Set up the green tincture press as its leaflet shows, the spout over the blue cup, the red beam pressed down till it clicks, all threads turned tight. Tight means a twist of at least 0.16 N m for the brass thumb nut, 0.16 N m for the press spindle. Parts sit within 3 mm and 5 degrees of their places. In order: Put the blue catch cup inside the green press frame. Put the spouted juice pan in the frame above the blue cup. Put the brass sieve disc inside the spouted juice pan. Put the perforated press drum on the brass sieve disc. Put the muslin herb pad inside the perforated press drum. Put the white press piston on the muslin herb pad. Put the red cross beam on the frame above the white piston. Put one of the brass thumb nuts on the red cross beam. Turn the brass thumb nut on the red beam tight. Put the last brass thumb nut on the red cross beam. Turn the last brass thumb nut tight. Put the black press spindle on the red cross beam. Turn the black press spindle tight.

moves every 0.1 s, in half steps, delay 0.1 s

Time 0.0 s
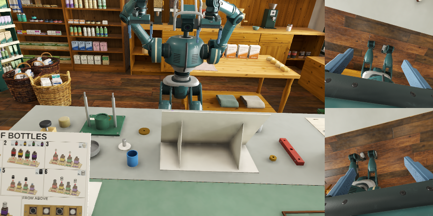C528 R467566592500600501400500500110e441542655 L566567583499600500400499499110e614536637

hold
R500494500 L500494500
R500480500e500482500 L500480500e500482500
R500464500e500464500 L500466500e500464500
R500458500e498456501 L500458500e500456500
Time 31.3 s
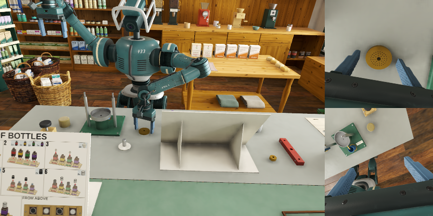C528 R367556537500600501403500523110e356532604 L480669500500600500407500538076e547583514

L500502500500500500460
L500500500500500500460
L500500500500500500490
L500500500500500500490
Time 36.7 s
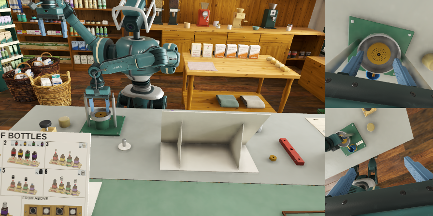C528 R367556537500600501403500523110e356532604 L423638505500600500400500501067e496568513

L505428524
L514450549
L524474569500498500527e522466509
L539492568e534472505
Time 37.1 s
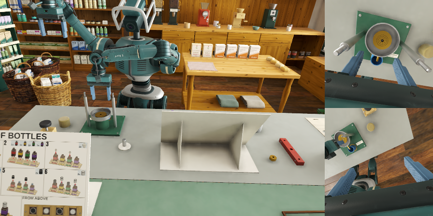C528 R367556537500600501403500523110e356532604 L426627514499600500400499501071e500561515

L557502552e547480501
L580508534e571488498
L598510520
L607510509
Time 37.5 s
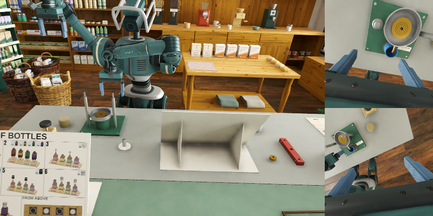C528 R367556537500600501403500523110e356532604 L442628523499600500400499500094e515558515

L610510500
L610512496e608508515
L609512494
L609510494
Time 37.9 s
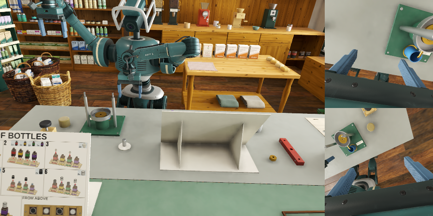C528 R367556537500600501403500523110e356532604 L465630523499600500400499500094e539560518

L611510493
L609512494
L608512492e604536560
L608510492
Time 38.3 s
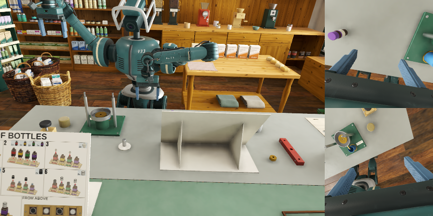C528 R367556537500600501403500523110e356532604 L488632522499600500400499500094e563567528

L608510492
L609512494
L609512494
L608510492499500498500
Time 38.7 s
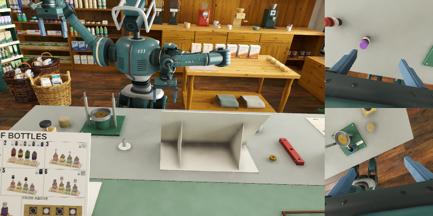C528 R367556537500600501403500523110e356532604 L512635521499600500400499500094e582581547

L610510492
L610510492
L610510492
L610510492e514564580
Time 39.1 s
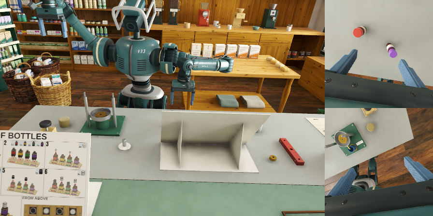C528 R367556537500600501403500523110e356532604 L535637520499600500400499500094e591595568

L611512493
L610512492
L613512492e502514557
L613512492e504494556
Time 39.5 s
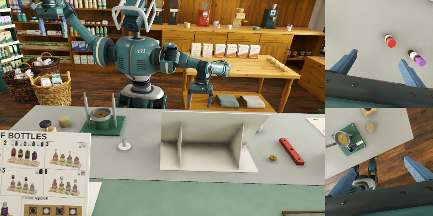C528 R367556537500600501403500523110e356532604 L558639519499600500400499500094e592604582

L611510493e502488544
L612510491499498498500
L613510492
L613510492
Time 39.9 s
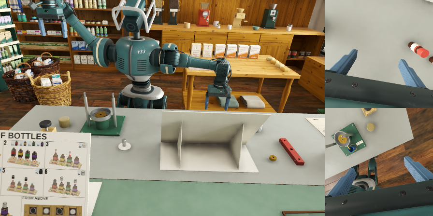C528 R367556537500600501403500523110e356532604 L581641518499600500400499499094e592603590

L613510492e499502503
L613512492
L613512492
L613510492
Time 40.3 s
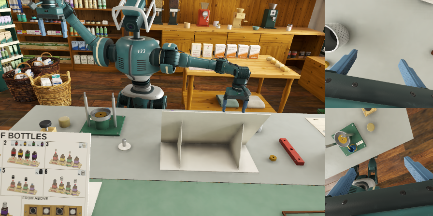C528 R367556537500600501403500523110e356532604 L605644517499600500400499499094e592602589

L611510493
L609510494e502488463
L604510492e500488455
L580508493e498488461
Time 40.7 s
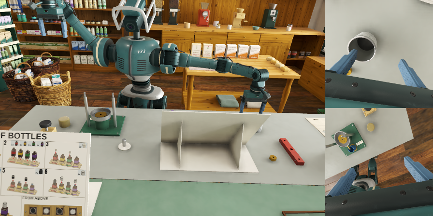C528 R367556537500600501403500523110e356532604 L627646516499600500400499499094e593599581

L551504494
L526500498
L511500499
hold
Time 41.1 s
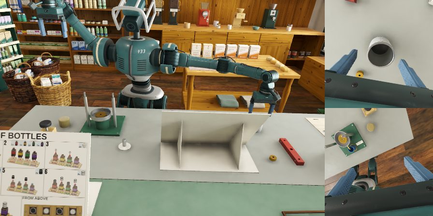C528 R367556537500600501403500523110e356532604 L634647516499600500400499499094e593598577

hold
L494508501
L488520504
L490534503
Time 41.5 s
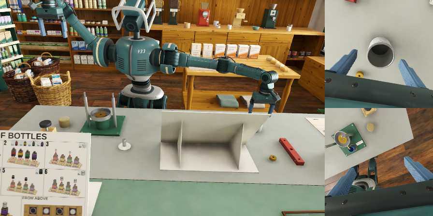C528 R367556537500600501403500523110e356532604 L633649516500600500400500499094e593598578

L496542500500500500460
L498538501498500501460
L500528500498500501460
L500514500500500500460
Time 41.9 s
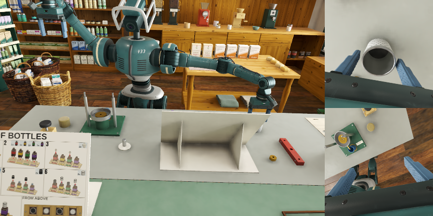C528 R367556537500600501403500523110e356532604 L633656516500600500400500499073e593599579

L500504500499500498460
L500500500500500500490
L500502500500500500490
L500502500500500500490
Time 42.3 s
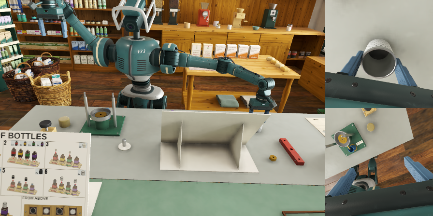C528 R367556537500600501403500523110e356532604 L633657516500600500400500499068e593599579

hold
hold
hold
L500484500
L496464500
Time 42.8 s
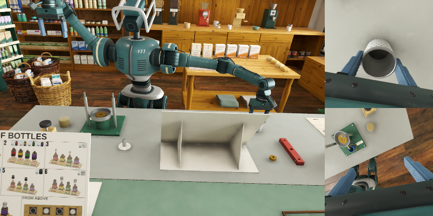C528 R367556537500600501403500523110e356532604 L633656516500600500400500499068e593599579

L479444497
L457432499
L429436498e499514521
L409450497
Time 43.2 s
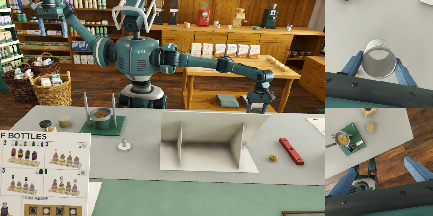C528 R367556537500600501403500523110e356532604 L624643515500600499400500499068e593600583

L394462495
L391468497
L388470496
L388472496
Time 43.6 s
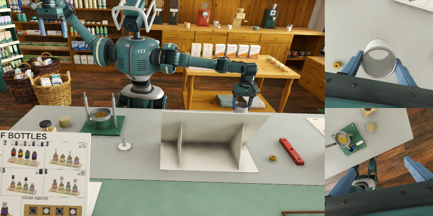C528 R367556537500600501403500523110e356532604 L601636514501600499400501499068e593601586

L388472496
L388470496
L390470495
L390472495
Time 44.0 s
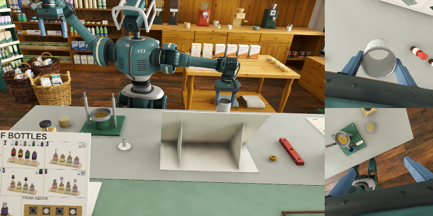C528 R367556537500600501403500523110e356532604 L578630513501600499400501499068e593599583

L388472496
L388472496503500501500
L388470496
L388470496
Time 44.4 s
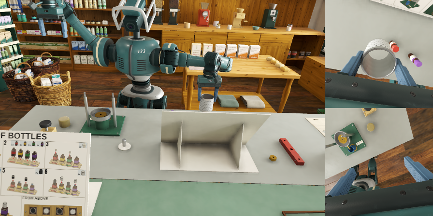C528 R367556537500600501403500523110e356532604 L554624512501600500400501499068e592594571

L390472495
L390472495
L390470495
L388470496e457454414
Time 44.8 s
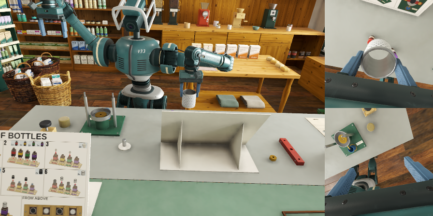C528 R367556537500600501403500523110e356532604 L531618510501600500400501499068e587587554

L388472496e450448418
L390470495e442448420
L390470495e431450421
L390470495e422452425
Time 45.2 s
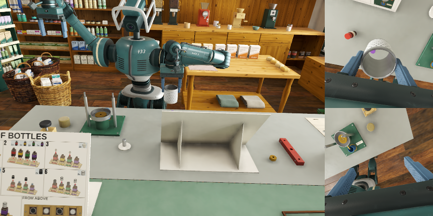C528 R367556537500600501403500523110e356532604 L507612509500600500400500499068e574576536

L391472492e417454432
L391472492e411456440
L390470495e406458447
L390470495e401460456
